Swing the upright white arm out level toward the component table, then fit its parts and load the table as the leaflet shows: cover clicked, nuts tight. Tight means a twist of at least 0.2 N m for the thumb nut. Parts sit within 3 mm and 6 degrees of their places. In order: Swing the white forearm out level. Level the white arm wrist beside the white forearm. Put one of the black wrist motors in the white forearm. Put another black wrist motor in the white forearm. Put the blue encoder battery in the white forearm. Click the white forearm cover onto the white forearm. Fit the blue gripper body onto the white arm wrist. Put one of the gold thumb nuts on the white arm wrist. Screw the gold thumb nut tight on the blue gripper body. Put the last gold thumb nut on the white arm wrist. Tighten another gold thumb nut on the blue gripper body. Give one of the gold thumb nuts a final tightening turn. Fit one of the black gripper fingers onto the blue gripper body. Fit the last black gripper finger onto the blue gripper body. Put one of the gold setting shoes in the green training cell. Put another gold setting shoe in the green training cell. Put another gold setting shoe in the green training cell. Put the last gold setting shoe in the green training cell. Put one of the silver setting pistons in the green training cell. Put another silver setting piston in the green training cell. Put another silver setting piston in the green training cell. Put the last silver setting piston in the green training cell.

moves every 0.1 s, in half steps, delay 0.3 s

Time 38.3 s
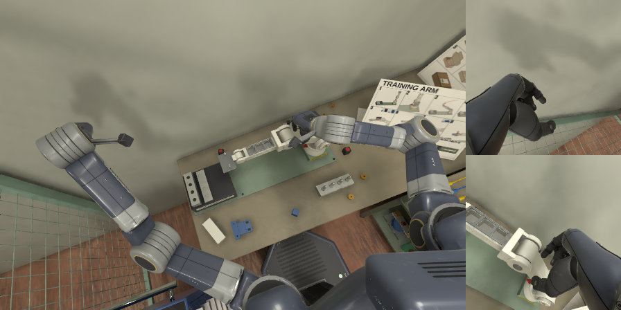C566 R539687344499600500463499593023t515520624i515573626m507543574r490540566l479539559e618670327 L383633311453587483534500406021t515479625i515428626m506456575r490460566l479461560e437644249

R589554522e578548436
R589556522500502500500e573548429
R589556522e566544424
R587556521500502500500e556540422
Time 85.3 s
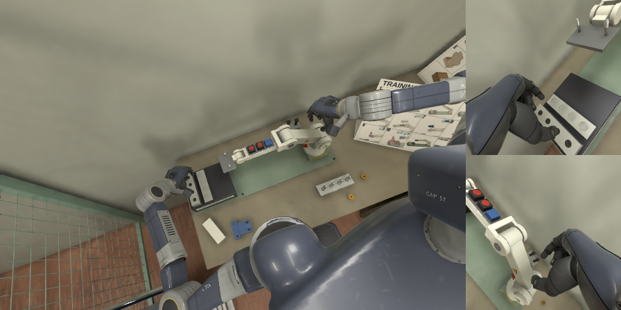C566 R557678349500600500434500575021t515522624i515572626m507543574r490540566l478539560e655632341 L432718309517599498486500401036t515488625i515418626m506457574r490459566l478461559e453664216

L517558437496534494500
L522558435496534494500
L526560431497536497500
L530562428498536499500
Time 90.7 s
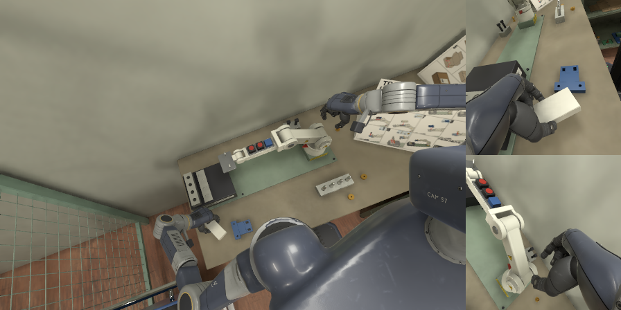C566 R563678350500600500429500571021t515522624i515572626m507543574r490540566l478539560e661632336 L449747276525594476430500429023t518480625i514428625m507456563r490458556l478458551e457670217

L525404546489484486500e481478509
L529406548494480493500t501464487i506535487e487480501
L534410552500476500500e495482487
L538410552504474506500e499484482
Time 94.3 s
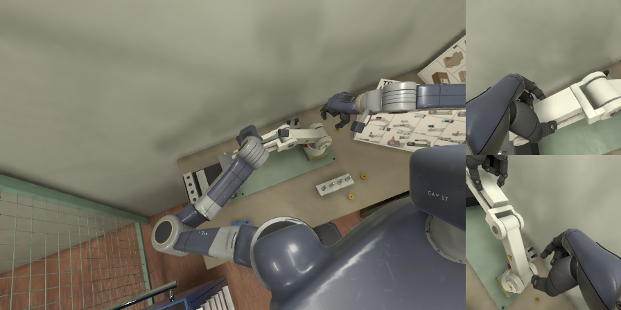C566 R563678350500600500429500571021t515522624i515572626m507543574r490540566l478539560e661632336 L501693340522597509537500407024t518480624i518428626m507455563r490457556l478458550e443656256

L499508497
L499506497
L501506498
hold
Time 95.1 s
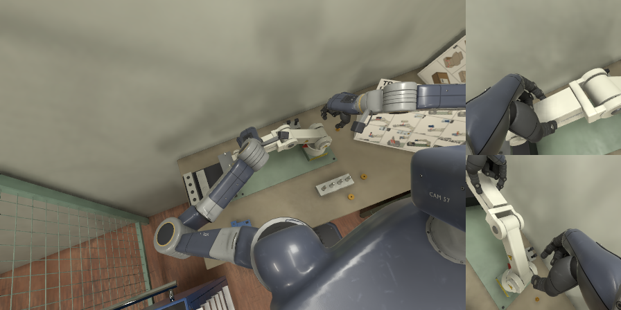C566 R563678350500600500429500571021t515522624i515572626m507543574r490540566l478539560e661632336 L501695340522597509537500407024t518480624i518428626m507455563r490457556l478458550e444658255

hold
hold
hold
hold
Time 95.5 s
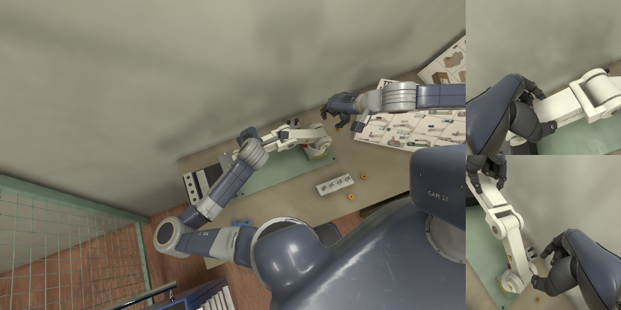C566 R563678350500600500429500571021t515522624i515572626m507543574r490540566l478539560e661632336 L501695340522597509537500407024t518480624i518428626m507455563r490457556l478458550e444658255

L501496498
L499496497500502500500
L499496497503506499500
L497500497
L500504496501502498500
L502506496
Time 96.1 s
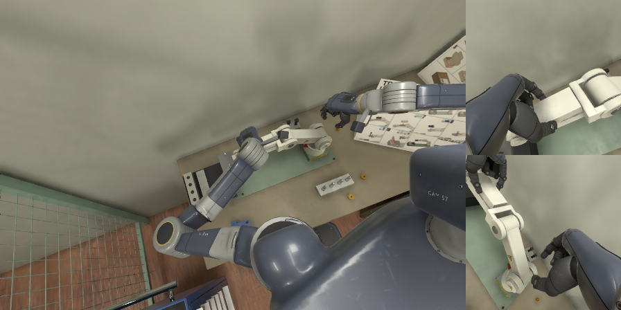C566 R563678350500600500429500571021t515522624i515572626m507543574r490540566l478539560e661632336 L501695340522597509536500407024t518480624i518428626m507455563r490457556l478458550e443658254

L501506498
L501504498
hold
hold
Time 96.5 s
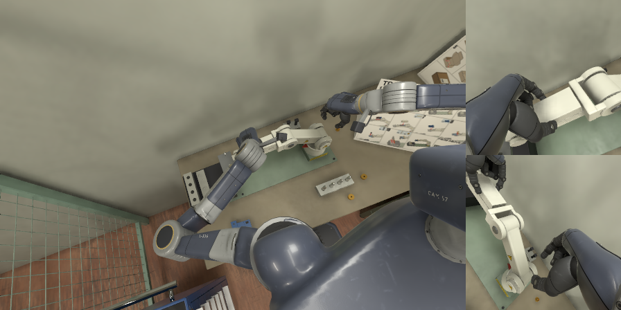C566 R563678350500600500429500571021t515522624i515572626m507543574r490540566l478539560e661632336 L500696340523597509535500406024t518480624i518428626m507455563r490457556l478458550e444658253

L501504498
L501508498
L501512498
L501518498
L501520498
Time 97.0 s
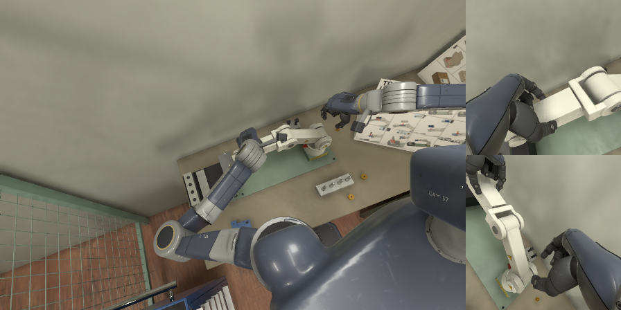C566 R563678350500600500429500571021t515522624i515572626m507543574r490540566l478539560e661632336 L501696340523597509535501406024t518480624i518428626m507455563r490457556l478458550e444659253

L501522498497500501500t501464488i503536486
L501522498
hold
hold
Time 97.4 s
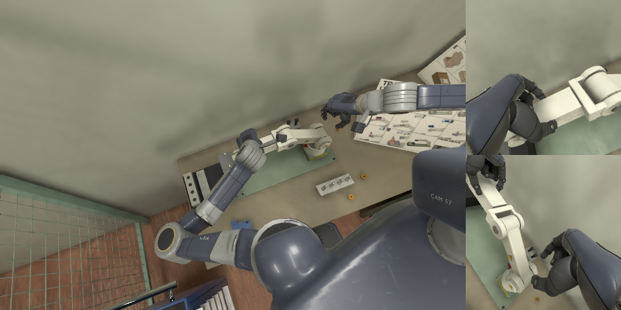C566 R563678350500600501429500571021t515522624i515572626m507543574r490540566l478539560e661632336 L501697340523597510534502406023t518480624i516428626m507455563r490457556l478458550e444660252

hold
L495516496
L495510496
L495506496
L495500496
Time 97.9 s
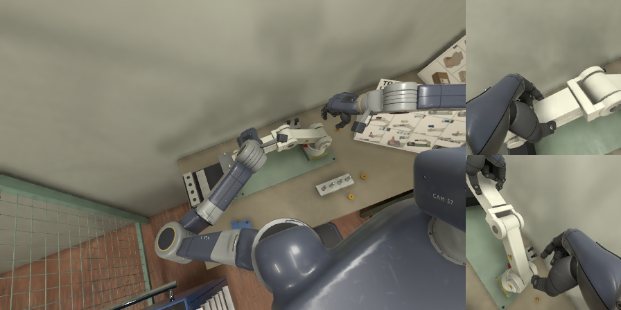C566 R564678350500600500429500571021t515522624i515572626m507543574r490540566l478539560e661632336 L501697340523597510534501406023t516480624i514428625m507455563r490457556l478458550e444659253

hold
hold
L500498496500500500500
hold
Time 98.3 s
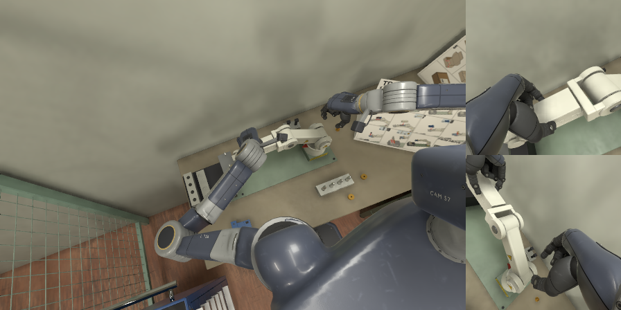C566 R563678350500600500429500571021t515522624i515572626m507543574r490540566l478539560e661632336 L501696340523597509534500406024t516480624i514428625m507455563r490457556l478458550e444659253

hold
hold
L501498498500500500500
hold
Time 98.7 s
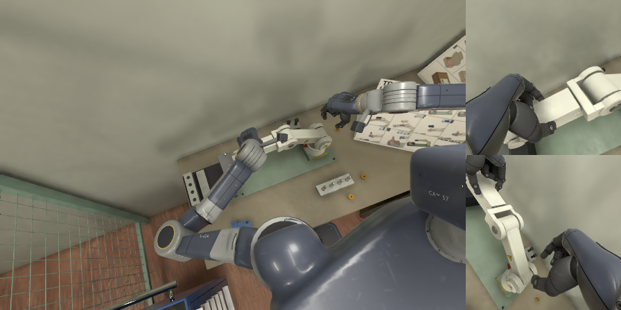C566 R563678350500600500429500571021t515522624i515572626m507543574r490540566l478539560e661632336 L501696340523597509533500406024t516480624i514428625m507455563r490457556l478458550e444659253

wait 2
Lt503465489i506534488
Lt501483496i503517496
Lt500501500i499500500
Lt500502500i499499500
Lt500502500i500498500
Lt500503500i500497500
Lt500507500i500492500m500501503r500502502l500501502
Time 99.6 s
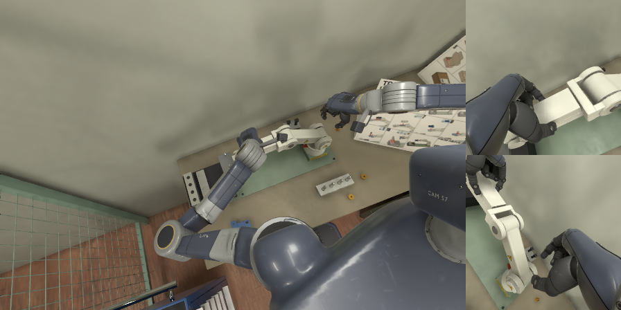C566 R563678350500600500429500571021t515522624i515572626m507543574r490540566l478539560e661632336 L501696340523597509533500406027t516483624i514426626m507455563r490457556l478458550e444659253

Lt500505500i501494500m500501506r500501504l500501503
Lt500502500m500500506r500503504l501502506
Lm500500506r500501506l501501503
Lm500501505r500500504l501502503
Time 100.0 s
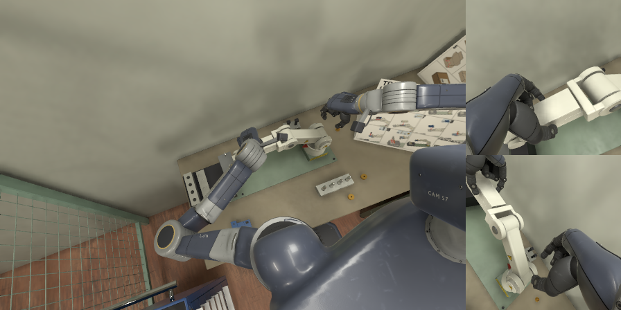C566 R563678350500600500429500571021t515522624i515572626m507543574r490540566l478539560e661632336 L501696340523597509533500406035t516488624i514421626m507455565r490458557l478459552e444659253

L499494497500498500500t500499500r500500504l501501503
L495482496m500500502
L497472497r500500502l500500502
L499470497
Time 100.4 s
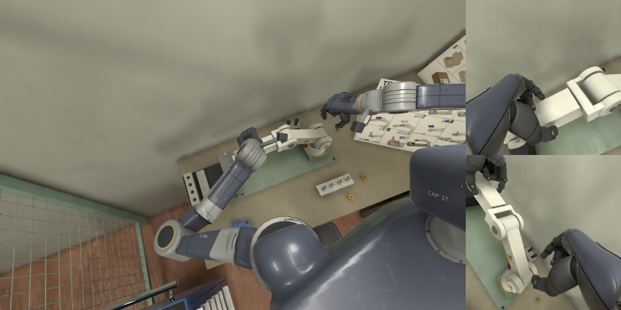C566 R563678350500600500429500571021t515522624i515572626m507543574r490540566l478539560e661632336 L501696340523597509534500406035t516488624i515419626m507457573r490460564l479461557e444659253

L501478498r500500501l500500501
Lt499500500
L501498498
hold
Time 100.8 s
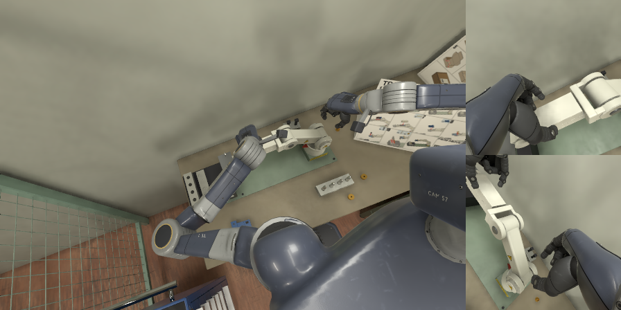C566 R563678350500600500429500571021t515522624i515572626m507543574r490540566l478539560e661632336 L500690340523597509534500406035t516488624i515419626m507456574r490460566l479461559e443657254

hold
Lt500501500i500499500m500500501
Lt500506501i502492501m499499514
Lt500515501i505486501m498485536
Lt500520499i507480499m499454546
Lt500517497i506486498m501442533
Lt500510498i504491498m502462513
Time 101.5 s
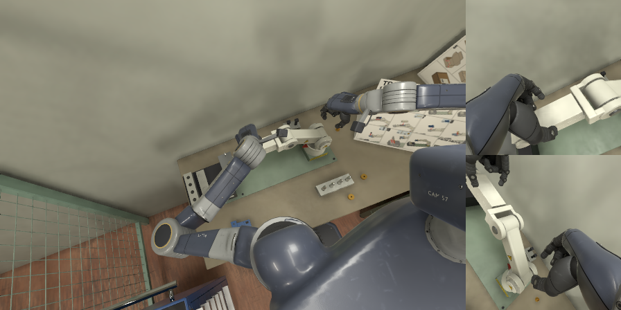C566 R563678350500600500429500571021t515522624i515572626m507543574r490540566l478539560e661632336 L500690340523597509534500406042t515492625i516413627m506456584r490460566l479461559e443657255

Lm501479501
hold
Lt500499500i500501500m500499499
L500498496499502502500t500494502i500505501m500504500
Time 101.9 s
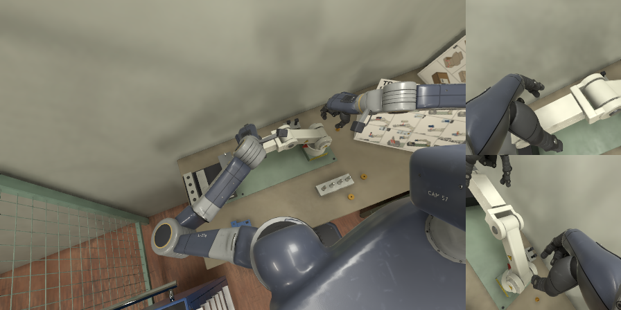C566 R563678350500600500429500571021t515522624i515572626m507543574r490540566l478539560e661632336 L500690340523597509534500406096t515511623i523398625m506402626r490460566l479461559e443657255

L501496494499506502500i500505500m500505500
L499494488499514502500t500491502i500499500m500502501
L494492480499524502500t501481503i500502501m500507501r500500497l500499498
L490490474499532502500t500499500i500496499m500502500r500500499l501500500e486472459
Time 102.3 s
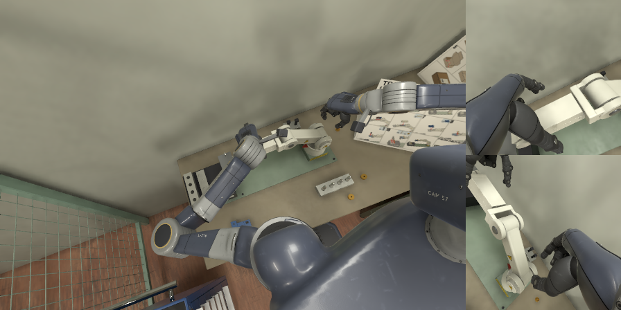C566 R563678350500600500429500571021t515522624i515572626m507543574r490540566l478539560e661632336 L500690340523597508534500406096t515510623i523400626m506398625r490460566l479461559e443656255

L487490470499536502500t500489501i500503500m500508499r500500499l500500499e485468454
L487490470499536502500t500509498i500497498m500497499r500500502l500500501e488468458
L487490470499536502500t500498500i500499500m500501500r500500501
L487490470501536503500t500510498i500497499m500495500r500500501
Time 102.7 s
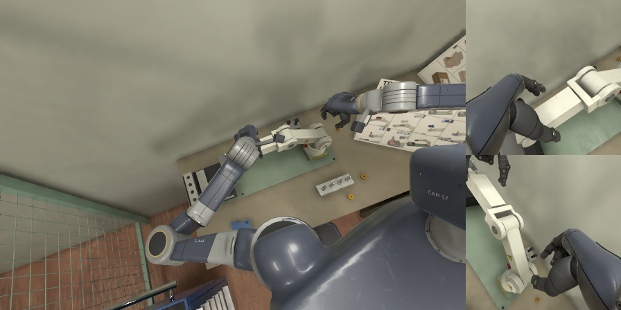C566 R563678350500600500429500571021t515522624i515572626m507543574r490540566l478539560e661632336 L499689336522597504517500402078t515496627i523403627m506404626r490460564l479461558e441652249

L487490470501536503500
L487492470499536502500i500501499
L487492470501536503500
L489494471501538503500i501496498
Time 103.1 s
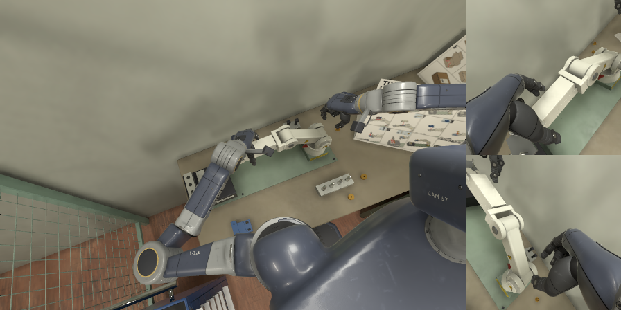C566 R563678350500600500429500571021t515522624i515572626m507543574r490540566l478539560e661632336 L496687329521598498490500400083t515500626i523400626m506404625r490460566l478461559e439647239

L489498471501538503500i501496498e502498486
L491502472501536503500i501496498e501500487
L492506474503536503500i500496498e503506493
L492510473503536503500i500496498
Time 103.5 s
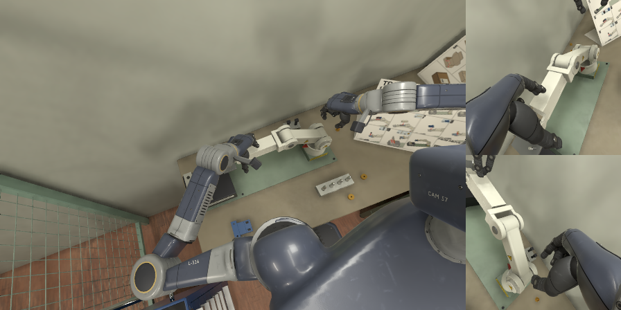C566 R563678350500600500429500571021t515522624i515572626m507543574r490540566l478539560e661632336 L493685323518598493463500407088t515506624i523405627m506401625r490460566l478461559e439645234

L491510472501536503500i500495498
L492510473501536503500i500495498
L492510474503536503500
L492510473503536503500
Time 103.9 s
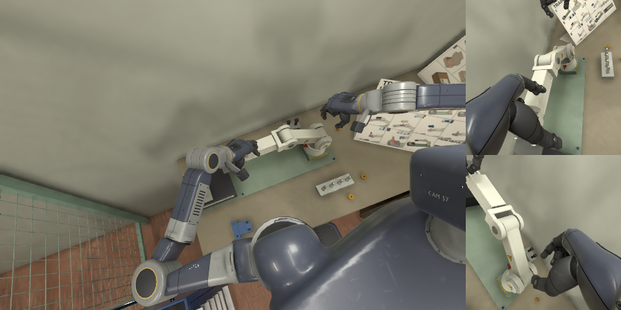C566 R563678350500600500429500571021t515522624i515572626m507543574r490540566l478539560e661632336 L491687317513599490440500420087t515506624i523405627m506401625r490460566l478461559e440647231

L492510473503536503500i501496498e498498504
L492510473503538503500i501496498
L491510472504536502500i501496498
L490514469505536502500i500496498
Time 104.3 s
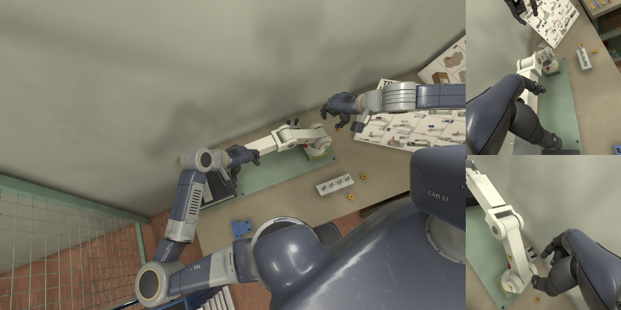C566 R563678350500600500429500571021t515522624i515572626m507543574r490540566l478539560e661632336 L489689312508599489420500440088t515506624i523405627m506401625r490460566l478461559e441649231

L485522465505536502500i500496498
L483528460507536503500i500496498e505506483
L479532454508534501500i500496498e508506471
L476534450508534501500i500496498
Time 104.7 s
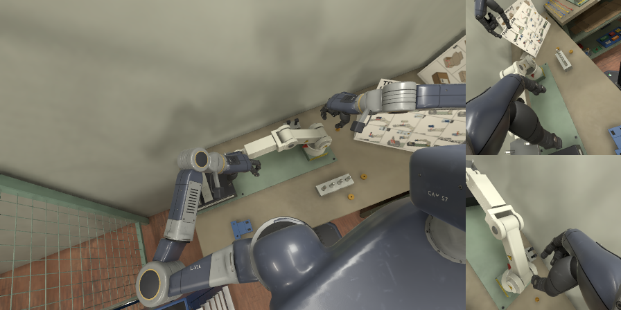C566 R563678350500600500429500571021t515522624i515572626m507543574r490540566l478539560e661632336 L486692306503600491407500464088t515506624i524405627m506401625r490460566l478461559e441650230

L476536450510534502500i501496498
L477538453510536502500i501495498
L477536453509536500500i501495498
L475536452509536500500
